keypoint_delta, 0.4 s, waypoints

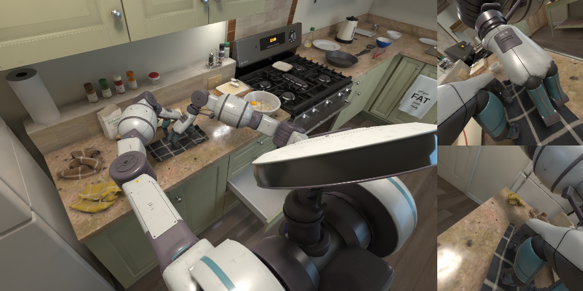R -149 838 863, -5 100 7, -80 0 -60, 53, tips 21 21 153, 30 94 154, 6 95 155. L -205 836 934, -1 100 1, -80 0 -60, 54, tips 21 -21 153, 30 -95 154, 6 -95 154. Base. Camera 1796, 3 71 71, 100 -4 0

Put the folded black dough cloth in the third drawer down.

R499519501504500504497500498t500500500i500500500 L501518499500501501500501501t500499499i500500500m500500500 B500500500
